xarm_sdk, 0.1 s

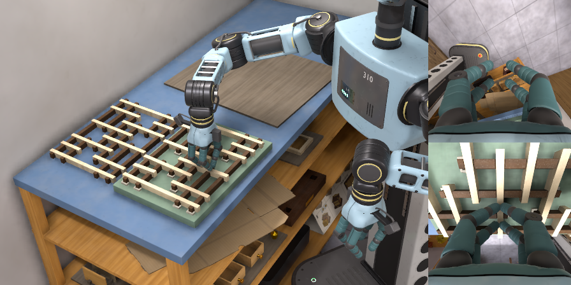R 479 -164 867, 0 0 -100, -86 -51 0, 0, tips 18 -6 131, 19 8 131, -19 6 131, -19 -8 131. L 343 332 944, 1 -1 -100, 100 6 1, 20, tips 19 18 131, 19 -18 131, -19 -18 131, -19 18 131. Base. Camera 956 1053 1911, -31 -74 -60, -90 42 -6
right.set_servo_cartesian([479.3, -164.3, 866.9, 179.9, -0.2, -59.5])
right.set_gripper_position(0)
right.move_thumb(18.4, -6.1, 131.1)
right.move_index(18.6, 8.0, 131.1)
right.move_middle(-18.6, 6.4, 131.2)
right.move_ring(-18.6, -8.2, 130.9)
left.set_servo_cartesian([342.5, 331.5, 944.3, 179.5, 0.5, 93.1])
left.set_gripper_position(149)
left.move_thumb(18.8, 18.0, 130.8)
left.move_index(18.6, -17.7, 130.7)
left.move_middle(-18.6, -18.0, 130.8)
left.move_ring(-18.6, 17.7, 130.5)
base.move(0.0, 0.0, 0.0)

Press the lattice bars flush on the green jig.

right.set_servo_cartesian([481.4, -155.4, 856.9, 180.2, 0.0, -59.6])
right.move_thumb(18.4, -3.6, 130.5)
right.move_index(18.6, 4.0, 130.1)
right.move_middle(-18.6, 3.0, 130.2)
right.move_ring(-18.6, -4.1, 129.9)
left.set_servo_cartesian([342.4, 331.4, 944.3, 179.6, 0.4, 93.2])
left.move_thumb(18.9, 17.2, 130.7)
left.move_index(18.6, -17.6, 130.6)
left.move_middle(-18.6, -17.5, 130.8)
left.move_ring(-18.6, 17.5, 130.5)
